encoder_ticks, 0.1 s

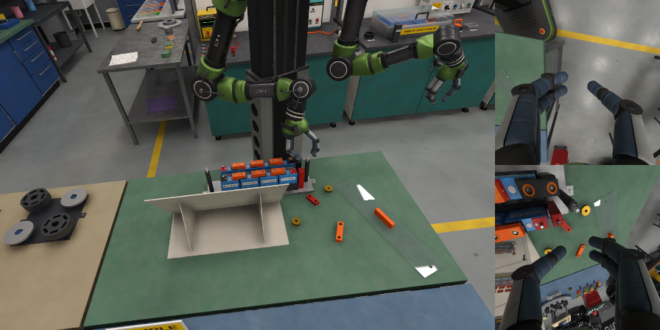R joints -43 -33 132 -24 -110 -26, 272 -120 193, 39 21 -90, 30 89 34, 33, tips 0 -26 146, 12 25 147, -12 25 146. L joints 33 -12 130 -24 -86 -146, 338 441 266, 0 0 -100, 31 95 0, 29, tips 0 24 145, 12 -22 146, -12 -22 146. Torso joints 813. Base. Camera 862 -603 859, -67 28 -69, 45 89 -7
1558,1674,3552,1780,792,1754,33,0,-26,146,12,25,147,-12,25,146,2424,1916,3529,1778,1071,382,29,0,24,145,12,-22,146,-12,-22,146,813,0,0,2048

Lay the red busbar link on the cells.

1622,1685,3545,1848,802,1842,33,0,-26,146,12,24,147,-12,24,146,2424,1916,3529,1778,1071,382,29,0,24,145,12,-22,146,-12,-23,146,813,0,0,2048
